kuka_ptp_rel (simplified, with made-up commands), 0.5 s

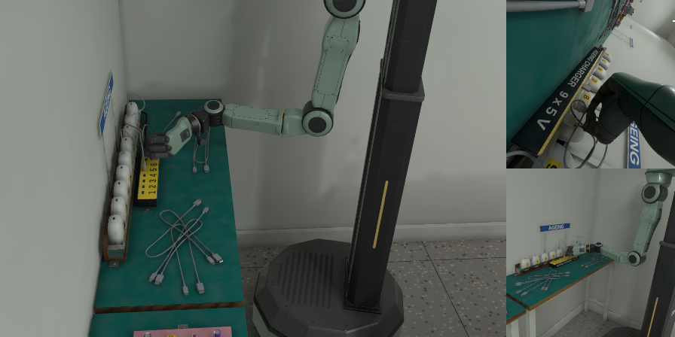R joints -2 0 93 75 -47 -162, 656 172 82, 97 17 -18, -18 98 -1, 0, tips 22 46 129, 25 63 131, 8 54 76, -14 51 68. Torso joints 656. Base. Camera 91 1732 1114, 11 -82 -56, -99 -16 4

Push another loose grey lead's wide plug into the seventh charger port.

PTP_REL {A1 -0.12, A2 0.22, A3 -1.98, A4 1.36, A5 0.47, A6 -1.79}
SET_thumb({thumb_x 0.4, thumb_y 2.6, thumb_z -1.7})
SET_index({index_x 0.4, index_y -2.4, index_z -2.0})
